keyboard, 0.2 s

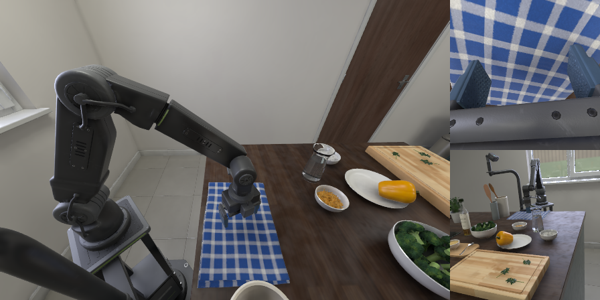R 44 442 264, 0 100 0, 91 0 42, 94. Camera 492, 0 59 81, 100 0 0

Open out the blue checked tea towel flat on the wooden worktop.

> d7 r4 s2 q15 x40
